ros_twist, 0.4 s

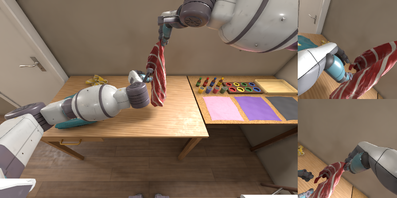R 671 -72 1332, 36 7 -93, 91 20 37, 0, tips 22 53 154, 32 66 156, 6 60 154. L 634 17 1148, 71 -51 -48, -58 -81 0, 40, tips 21 -28 153, 30 -88 154, 6 -89 155. Base. Head 0 49. Camera 106 0 1546, 66 0 -75, 0 -100 0

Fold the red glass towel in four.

right_twist: {linear: {x: 0.000, y: 0.000, z: 0.000}, angular: {x: 0.00, y: 0.00, z: 0.00}}
right_gripper: {position: 0.000}
right_thumb: {thumb_x: 0.000, thumb_y: 0.000, thumb_z: 0.000}
right_index: {index_x: 0.000, index_y: 0.000, index_z: 0.000}
right_middle: {middle_x: 0.000, middle_y: 0.000, middle_z: 0.000}
left_twist: {linear: {x: 0.066, y: -0.018, z: -0.023}, angular: {x: 0.00, y: -0.01, z: 0.05}}
left_gripper: {position: 0.042}
left_thumb: {thumb_x: 0.000, thumb_y: 0.000, thumb_z: 0.000}
left_index: {index_x: 0.000, index_y: 0.000, index_z: 0.000}
left_middle: {middle_x: 0.000, middle_y: 0.000, middle_z: 0.000}
cmd_vel: {linear: {x: 0.000, y: 0.000}, angular: {z: 0.000}}
head: {pan: 0.00, tilt: 0.00}
